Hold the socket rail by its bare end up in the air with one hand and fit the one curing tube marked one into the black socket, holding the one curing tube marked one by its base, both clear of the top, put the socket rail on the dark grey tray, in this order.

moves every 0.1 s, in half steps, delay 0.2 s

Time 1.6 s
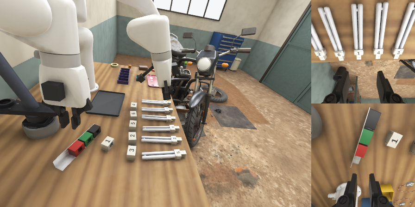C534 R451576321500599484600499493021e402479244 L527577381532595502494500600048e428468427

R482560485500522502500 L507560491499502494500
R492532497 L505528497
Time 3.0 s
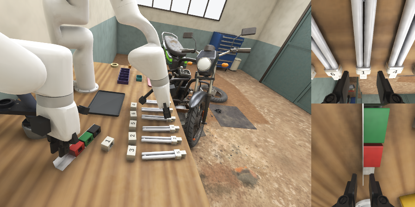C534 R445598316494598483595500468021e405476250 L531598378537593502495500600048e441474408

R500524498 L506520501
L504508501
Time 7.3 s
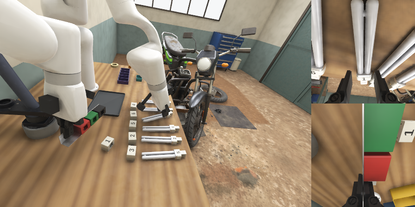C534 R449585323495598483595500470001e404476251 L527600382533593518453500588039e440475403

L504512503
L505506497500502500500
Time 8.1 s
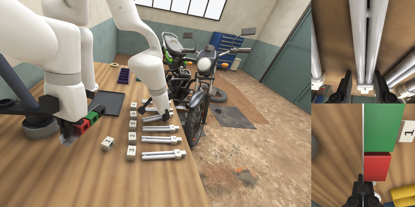C534 R449585323495598483595500470001e404476251 L529604381534593516459500591039e443477400

L513500508
L508500503
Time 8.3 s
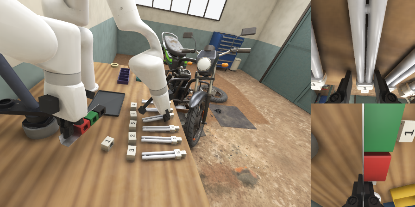C534 R449585323495598483595500470001e404476251 L530604381535593515462500592039e444478400

L504500503500500500461
hold
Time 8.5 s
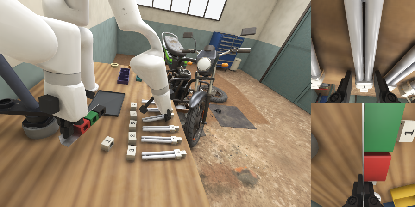C534 R449585323495598483595500470001e404476251 L532604382535593514462500593039e445478401

hold
hold
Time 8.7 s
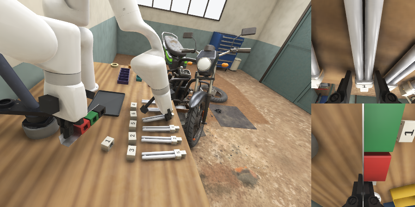C534 R449585323495598483595500470001e404476251 L532604382535593514462500593039e445478401

hold
hold
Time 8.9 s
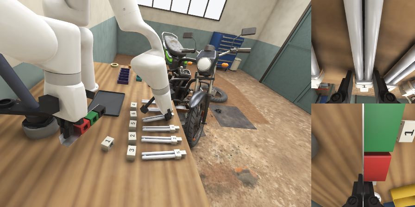C534 R449585323495598483595500470001e404476251 L532604382535593514462500593033e445478401

hold
hold
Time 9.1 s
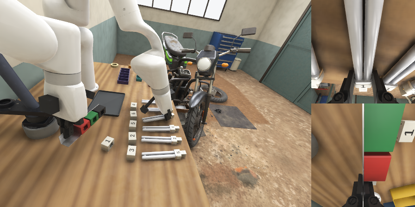C534 R449585323495598483595500470001e404476251 L532604382535593514462500593031e445478401

hold
hold
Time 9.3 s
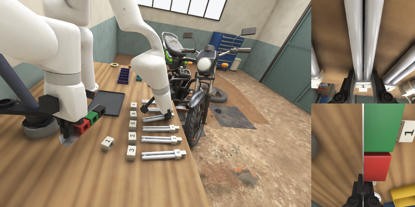C534 R449585323495598483595500470001e404476251 L532604382535593514462500593031e445478401

R502498502 L500488500e490496502
R503496507 L498472500500496500500
R506492515500498500500 L494442497500482500500
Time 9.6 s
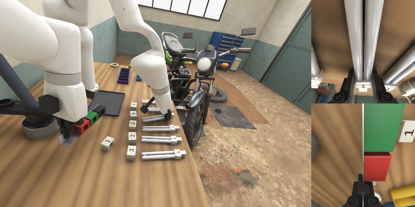C534 R449585323495598483595500470001e404476251 L532604382535593514462500593031e445478401

R509490522500496500500 L486424496500466500500
R510486530500494500500 L477416494500444500500
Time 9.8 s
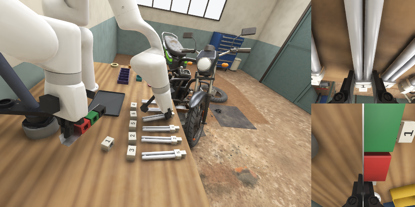C534 R449585323495598483595500470001e404476252 L532602382534593514461500592031e443477401

R511482536502494498500 L464430499500424502500
R511478544502492498500 L456448497500408502500
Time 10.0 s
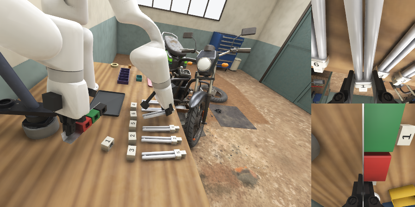C534 R450584325495598483596500471001e405475253 L531595382533593517452501588031e439474406

R511476550502492500500 L452462499502398502500
R512476554500492500500 L447472500502396502500
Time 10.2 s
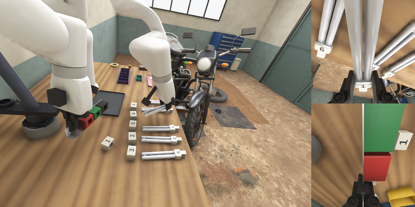C534 R451582328495598483596500473001e407474256 L528588382528593524432501574031e435472409

R515476559500492500500 L445474500500394502500
R523478562500492498500 L443478503500394502500e498504488
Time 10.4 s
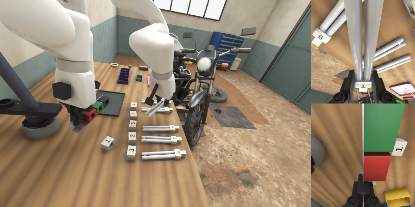C534 R452580333496598483597500476001e410472259 L523584382518593531412501547031e434472409

R529478565502494498500 L441478503500392502500
R531480563502496498500 L437478504500392502500
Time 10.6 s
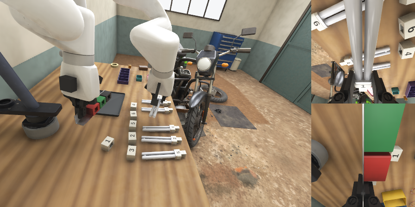C534 R454578339496598482598500479001e415471263 L518581382506593535401501513031e434472409

R530484555502498500500 L435476504498394502500
R526488544 L430476506498394500500
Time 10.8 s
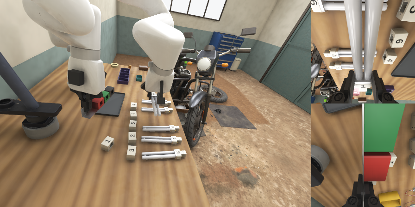C534 R456576346497598483598500481001e421469267 L512579382492594534403501476031e434472408

R519492533502498500500 L428478505500398500500
R511496520 L433480504500408502500
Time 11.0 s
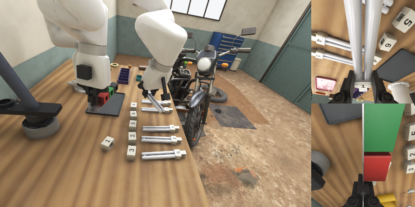C534 R459574351497598483598500482001e427469271 L505577383481594529418501443031e433471411

L443484503500424502500
L457488504500446500500
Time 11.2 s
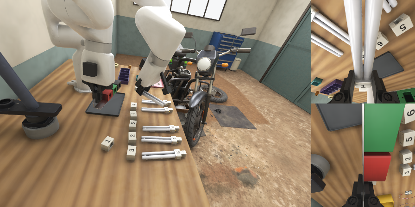C534 R461573355497598483598500482001e432469273 L498574383473594520443501418031e431470418

L473492502500468500500
L486496500500484500500
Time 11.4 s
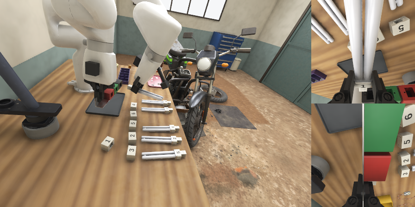C534 R462573356497599483598500483001e433469274 L492573384468594511468500405031e429469426

hold
hold
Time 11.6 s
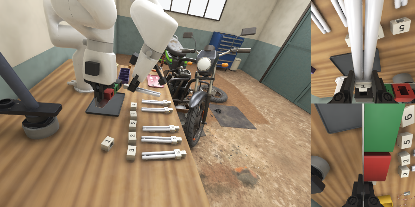C534 R462573356497599483598500483001e433469274 L489572384467594507480500402031e427468431

hold
L498500502
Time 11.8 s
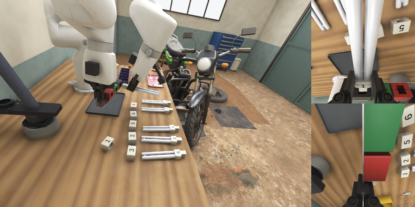C534 R462573356497599483598500483001e433469274 L488572384467594506483500401031e427468432

L493498505498500498500
L489500504e495502530
L487500504
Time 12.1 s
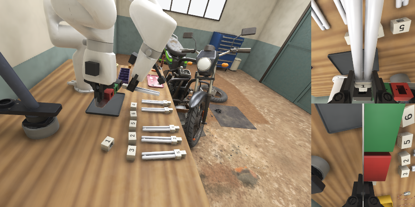C534 R462573356497599483598500483001e433469274 L488572384467594506483500401031e427468432

L486500502
L488500502
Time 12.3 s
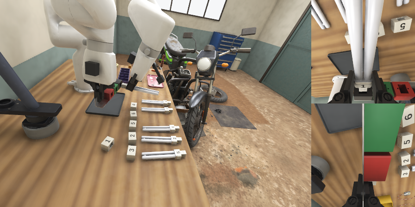C534 R462573356497599483598500483001e433469273 L487572384468594505483500401031e426469435

R502498500500502500500 L488498502
L486500502
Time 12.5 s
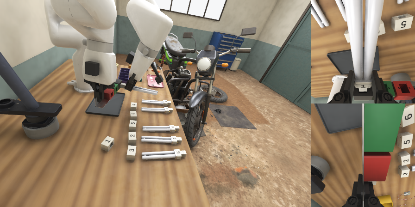C534 R462573356497599483599500483001e433469273 L486572385468594506483500401031e426469437

R506498501500506498500 L483500504
R506500501500506498500 L484502502
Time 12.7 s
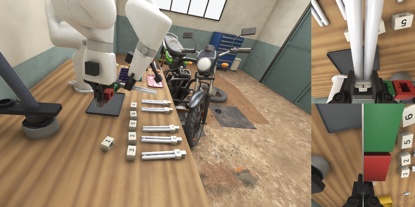C534 R462573356497599483599500483001e433469274 L485572385468595505483500401031e426469438

R506498501500510498500 L484500502500500502500
R506498499500514498500 L484502502
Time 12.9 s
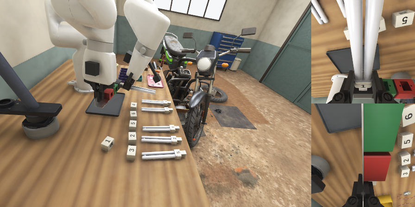C534 R462573356497598483598500482001e433469274 L484572385468595505483500401031e425469439

R508498499500514498500 L487500504500492502500
L491502505502488502500
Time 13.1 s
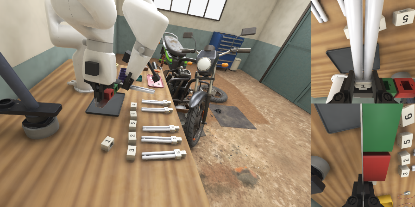C534 R462573356497598483598500482001e433469274 L482572385468595505483500401031e424469441

L492502499502502502500
L493502493502520502500
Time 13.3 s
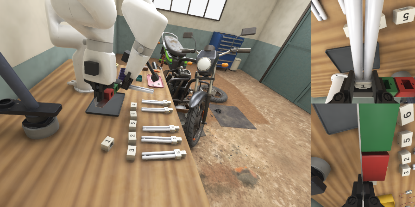C534 R462573356497598483598499479002e433469274 L482572386468595505484500401031e424469442

L494500497500506502500
R506498501 L495500503500486502500
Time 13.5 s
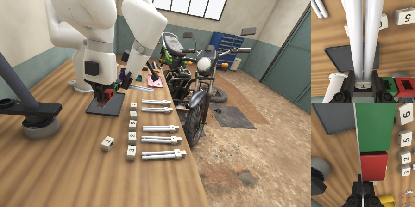C534 R462573356497598483598499479002e433469274 L481572386467594504486500401031e424469442

L491502503500494502500
L493502495502516502500
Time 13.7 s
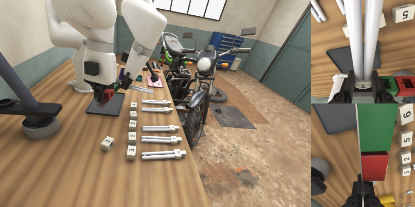C534 R462573356497599483598499479002e433469274 L481572385468594506481500402031e424469441

L492502497502506502500
L495500503502486502500
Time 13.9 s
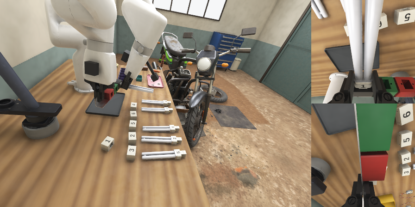C534 R462573356497598483598499478002e433469274 L481572386468594504486499401031e423469442

L493500503500494502500
L493500495500514502500
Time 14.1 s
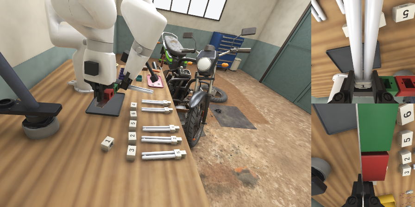C534 R462573356497598483598499479002e433469274 L481572385468594506481500402031e424469441

L492502497502506502500
L493502503500486502500
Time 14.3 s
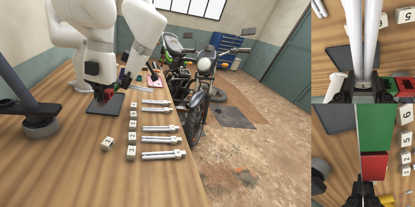C534 R462573356497599483598499479002e433469274 L481571386467594504485499401031e423469442

L494502501500494502500
L495500495500514502500
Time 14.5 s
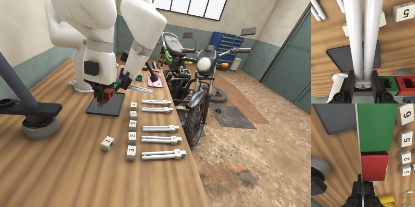C534 R462573356497599483598499479002e433469274 L481572385468594506481500402031e424469441

L492500497502506502500e506500503
L495500503500486502500
